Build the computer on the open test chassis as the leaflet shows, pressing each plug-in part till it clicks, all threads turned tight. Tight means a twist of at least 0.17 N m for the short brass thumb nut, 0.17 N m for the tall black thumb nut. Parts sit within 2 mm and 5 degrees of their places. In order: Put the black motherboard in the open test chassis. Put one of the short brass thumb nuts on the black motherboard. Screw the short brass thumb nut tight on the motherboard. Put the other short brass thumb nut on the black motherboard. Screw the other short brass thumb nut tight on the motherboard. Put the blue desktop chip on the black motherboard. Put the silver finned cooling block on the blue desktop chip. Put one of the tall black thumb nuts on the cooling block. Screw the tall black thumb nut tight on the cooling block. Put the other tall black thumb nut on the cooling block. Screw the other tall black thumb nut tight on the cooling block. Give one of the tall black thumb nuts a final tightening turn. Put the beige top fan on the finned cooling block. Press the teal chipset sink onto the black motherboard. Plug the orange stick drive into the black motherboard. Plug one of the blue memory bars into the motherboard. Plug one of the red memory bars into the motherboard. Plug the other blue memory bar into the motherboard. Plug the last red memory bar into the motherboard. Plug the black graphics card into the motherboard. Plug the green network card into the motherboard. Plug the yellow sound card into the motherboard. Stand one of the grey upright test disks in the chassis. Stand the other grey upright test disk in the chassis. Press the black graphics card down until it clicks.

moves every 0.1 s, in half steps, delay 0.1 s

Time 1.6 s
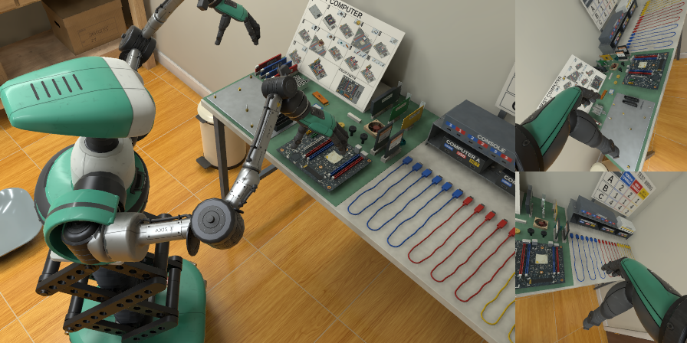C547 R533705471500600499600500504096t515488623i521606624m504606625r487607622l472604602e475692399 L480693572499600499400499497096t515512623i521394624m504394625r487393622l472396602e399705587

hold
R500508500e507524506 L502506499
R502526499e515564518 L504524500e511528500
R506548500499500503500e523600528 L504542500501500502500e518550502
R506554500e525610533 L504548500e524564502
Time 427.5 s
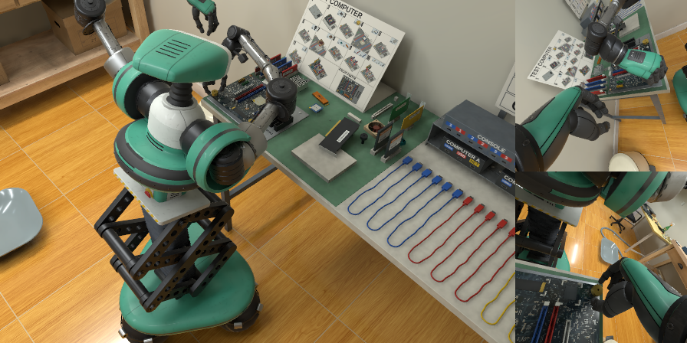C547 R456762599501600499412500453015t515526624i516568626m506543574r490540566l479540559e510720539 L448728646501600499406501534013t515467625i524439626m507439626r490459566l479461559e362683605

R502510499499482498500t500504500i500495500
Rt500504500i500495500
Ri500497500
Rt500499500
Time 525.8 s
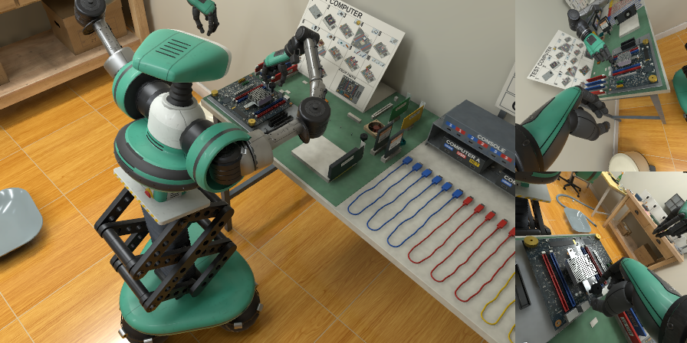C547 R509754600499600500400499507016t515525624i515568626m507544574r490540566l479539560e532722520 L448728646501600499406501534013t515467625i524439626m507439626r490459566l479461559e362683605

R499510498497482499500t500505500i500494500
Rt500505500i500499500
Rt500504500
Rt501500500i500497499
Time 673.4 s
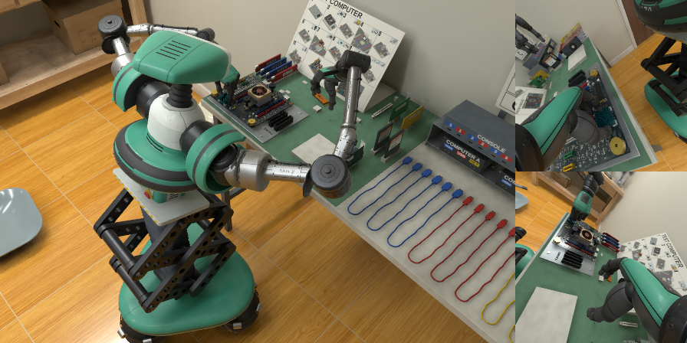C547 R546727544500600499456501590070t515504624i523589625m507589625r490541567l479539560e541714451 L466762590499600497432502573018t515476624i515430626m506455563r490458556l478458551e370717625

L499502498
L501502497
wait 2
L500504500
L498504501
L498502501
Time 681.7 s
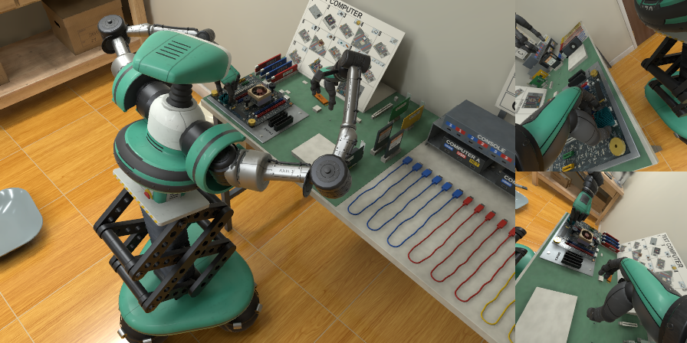C547 R547727544500600499456501590070t515504624i523589625m507589625r490541567l479539560e541714451 L466762590499600497432502573018t515476624i515430625m506455563r490457556l478458551e370716625

L500484500t501485497
L500486500
L500488500i502516496
L500492500
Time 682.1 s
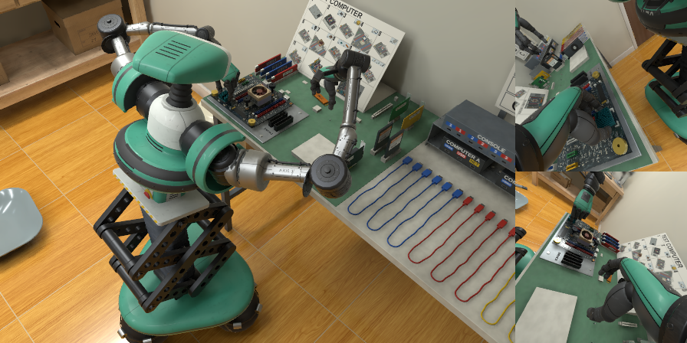C547 R546727544500600499456501590070t515504624i523589625m507589625r490541567l479539560e541714451 L466759590499600497432502573018t515476624i515431625m506455563r490457556l478458551e370715625

L500496500
hold
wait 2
L499502498
L499506498502502499500
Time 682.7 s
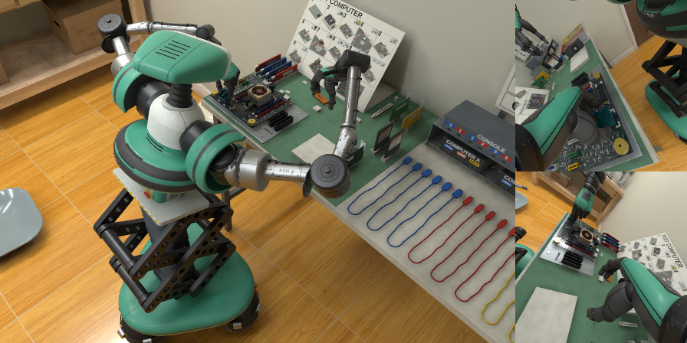C547 R546727544500600499456501590070t515504624i523589625m507589625r490541567l479539560e541714451 L466759590499600497432502573018t515476624i515431625m506455563r490457556l478458551e370715625

L499510498
L500512500502502499500
L500510500
L500508500
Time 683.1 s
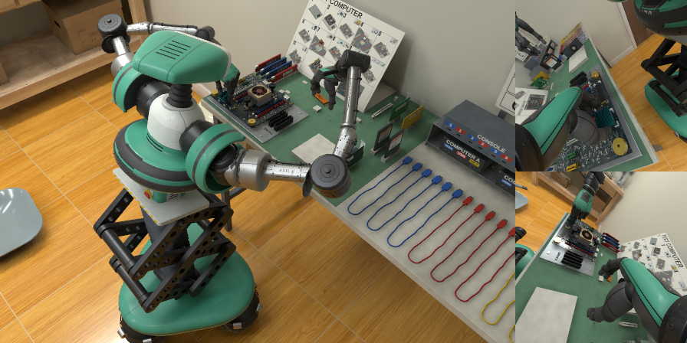C547 R546727544500600499456501590070t515504624i523589625m507589625r490541567l479539560e541714451 L466761590500600498433501574018t515476624i515431625m506455563r490457556l478458551e370716625

L499508498
L500506500
L500504500t502485496i502514496
L500504500
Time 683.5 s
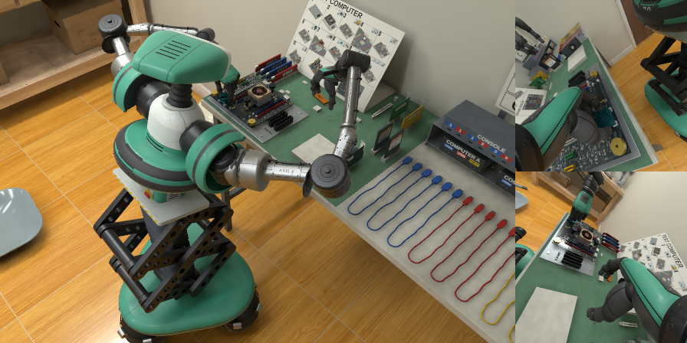C547 R546727544500600499456501590070t515504624i523589625m507589625r490541567l479539560e541714451 L466762590500600498433501574018t515477624i515431625m506455563r490457556l478458551e370716625

hold
L500504500t501486497
hold
hold
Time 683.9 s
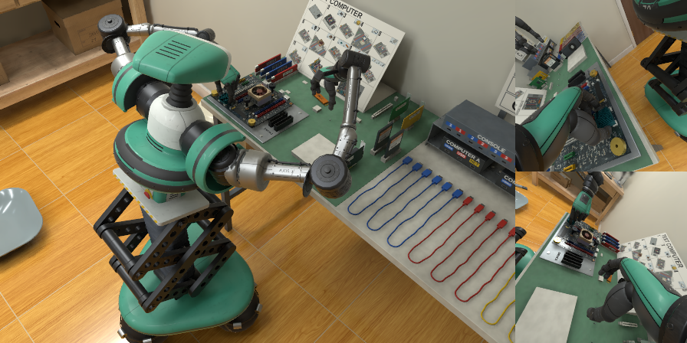C547 R546727544500600499456501590070t515504624i523589625m507589625r490541567l479539560e541714451 L466763590500600498433501574018t516476624i515431625m506455563r490457556l478458551e370716625

hold
hold
L500506500t501476493i503523493m500500501r500500501
L500510500t503466487i505532487
L500512500t503465487i505533487r499500500
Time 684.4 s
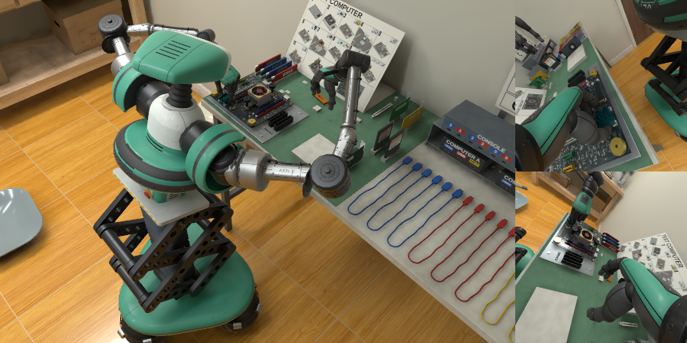C547 R546727544500600499456501590070t515504624i523589625m507589625r490541567l479539560e541714451 L466763590500600498433502574017t516476624i515432625m506455563r490457557l478458551e370716625

L500514500
L500514500m500500499
L497516499i504533486
hold
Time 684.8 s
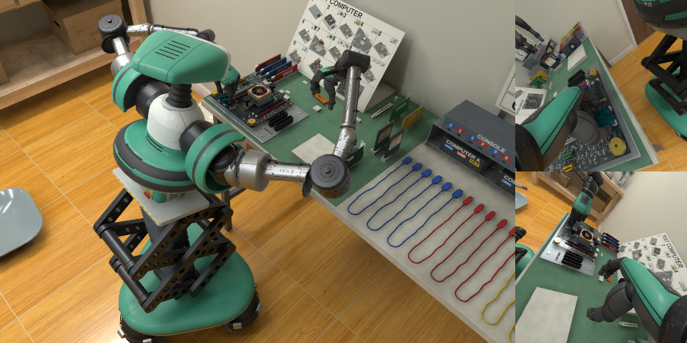C547 R546727544500600499456501590070t515504624i523589625m507589625r490541567l479539560e541714451 L466763590500600498432502574017t516475624i517431625m506455563r489457556l478458551e370716625

L499516498500502500500
hold
hold
hold
hold
hold
L500520500
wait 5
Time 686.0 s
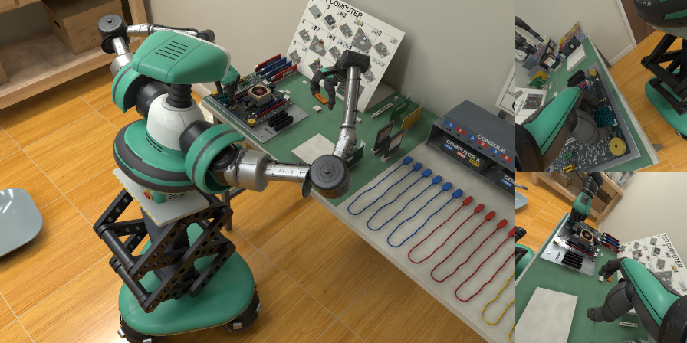C547 R546727544500600499456501590070t515504624i523589625m507589625r490541567l479539560e541714451 L466763590501600499433501574017t516476624i516432625m506455563r489457556l478458551e370716625

L499522498
hold
hold
L498520501
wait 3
L500522500
hold
L499524498
hold
hold
L498526501
L498524501
hold
hold
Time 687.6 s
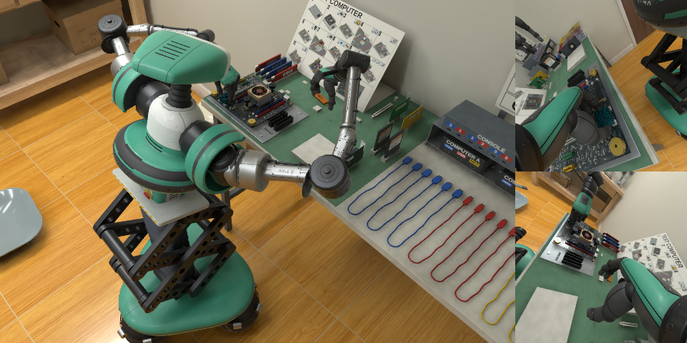C547 R546727544500600499456501590070t515504624i523589625m507589625r490541567l479539560e541714451 L466763590501600499433501574017t516476624i516432625m506455563r489457556l478458551e370716625

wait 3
L500522500t502471491i504528490
L500518500t501475493i503524492
L497514499t501478494i502522493
L497508499t500480495i500520494
L497502499t500484496i501516496m500499500r500499499
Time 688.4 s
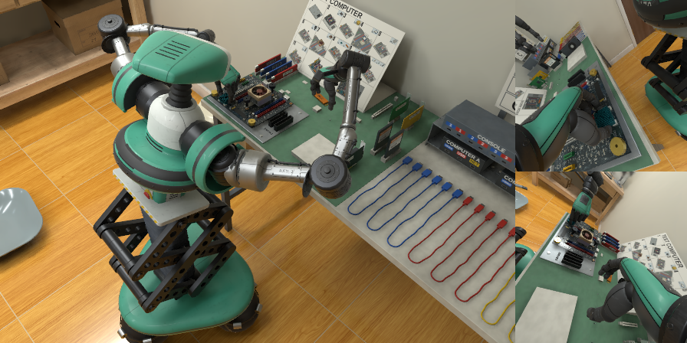C547 R546727544500600499456501590070t515504624i523589625m507589625r490541567l479539560e541714451 L466763590500600499433501574018t516476624i516431625m506455563r489457556l478458551e370716625

L500496500t500486497i501514497
L500490500
L500486500
L500484500
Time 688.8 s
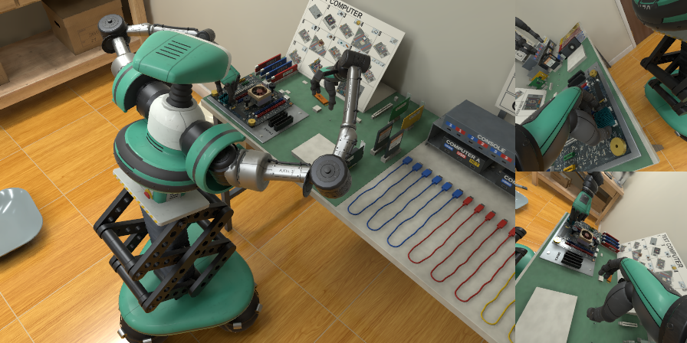C547 R546727544500600499456501590070t515504624i523589625m507589625r490541567l479539560e541714451 L466762590500600498433502574019t516477624i515431625m506454563r490457556l478458551e370716625

L500486500
L500490500
L500492500
hold
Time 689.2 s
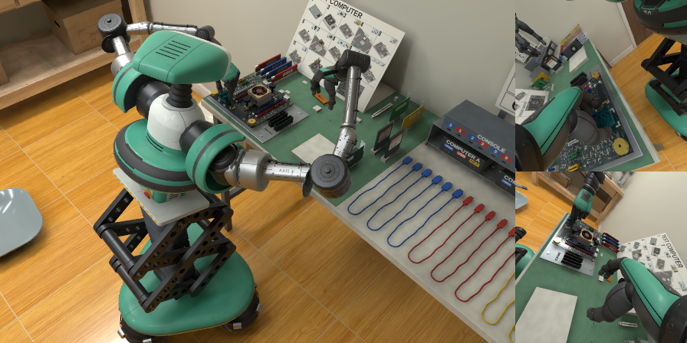C547 R546727544500600499456501590070t515504624i523589625m507589625r490541567l479539560e541714451 L466759590500600498433502574019t516477624i515431625m506454563r490457556l478458551e370715625

hold
hold
hold
L500504500497502503500
L500508500
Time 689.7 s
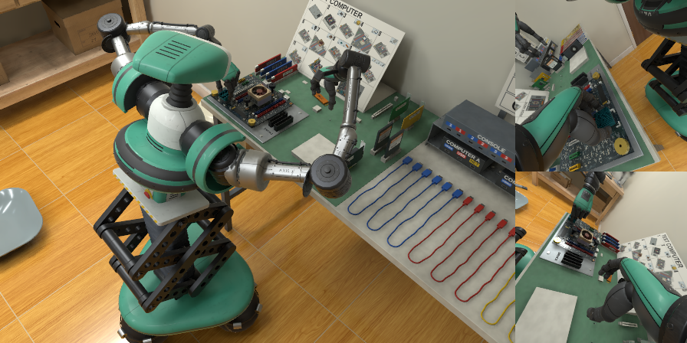C547 R546727544500600499456501590070t515504624i523589625m507589625r490541567l479539560e541714451 L466759590500600497433502574019t516477624i515431625m506454563r490457556l478458551e371715625

L500510500496502501500
L500510500
L500508500498500501500
L500506500
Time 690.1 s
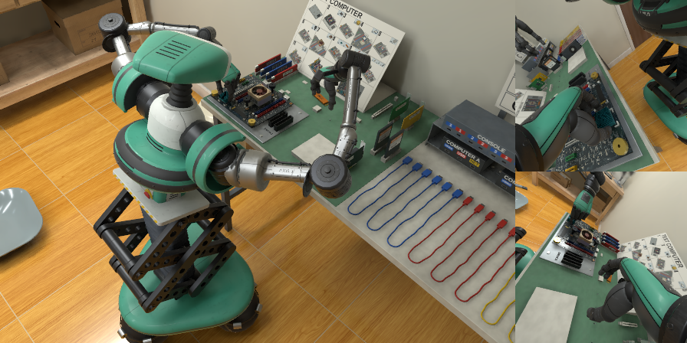C547 R546727544500600499456501590070t515504624i523589625m507589625r490541567l479539560e541714451 L466761590499600495434502575019t516477624i515431625m506454563r490457556l478458551e371715626

L500504500
L500504500
hold
L498504501
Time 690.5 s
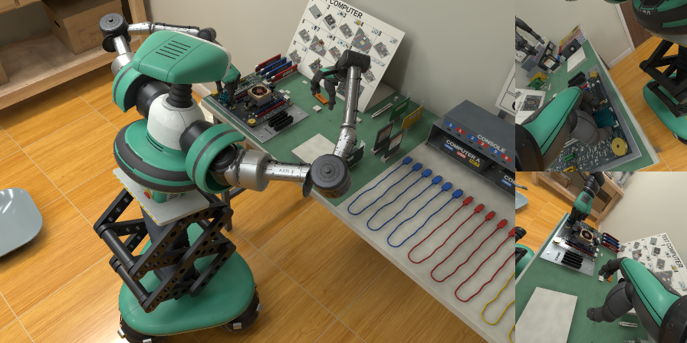C547 R546727544500600499456501590070t515504624i523589625m507589625r490541567l479539560e541714451 L466762590499600495434502575019t516477624i515431625m506454563r490457556l478458551e371715626

hold
L500502500
hold
hold
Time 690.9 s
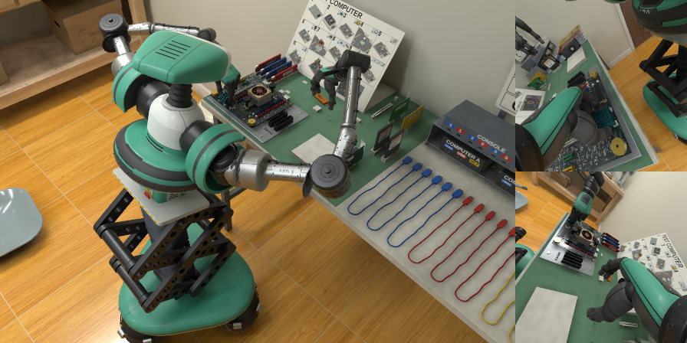C547 R546727544500600499456501590070t515504624i523589625m507589625r490541567l479539560e541714451 L466762590499600495434503575019t515477624i515431625m506454563r490457556l478458551e371715626

hold
L500504500t501476493i504523492m500501501r500501501
L501510502t503465487i506533486
L500512500
L500514500t503464487r500500499
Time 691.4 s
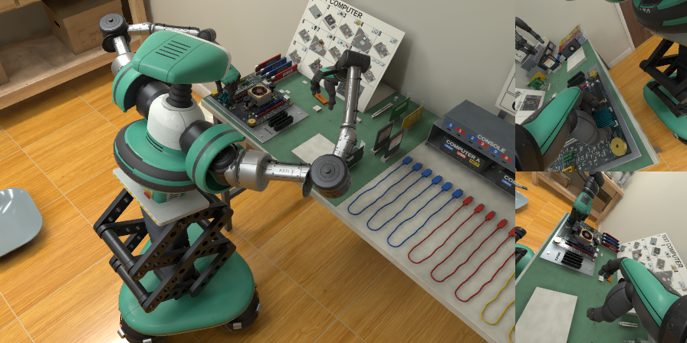C547 R546727544500600499456501590070t515504624i523589625m507589625r490541567l479539560e541714451 L466762590499600495434503575018t515477624i515433625m506455563r490458557l478458551e371715626

L501514502i506532487m500499499r500499499
L501516502
hold
hold
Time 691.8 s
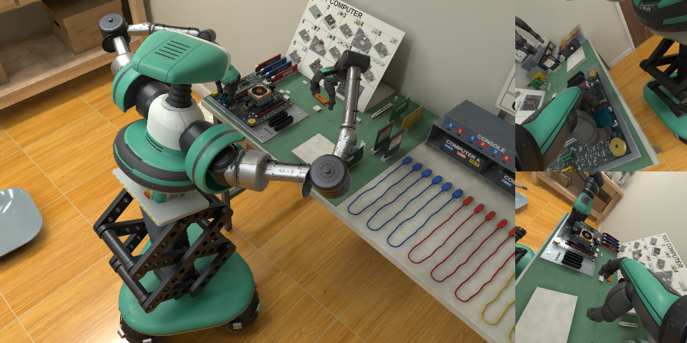C547 R546727544500600499456501590070t515504624i523589625m507589625r490541567l479539560e541714451 L466763590499600495434503575018t515477624i515433625m506454563r490457556l478458551e371715626

L499516503
hold
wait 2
L501518502
hold
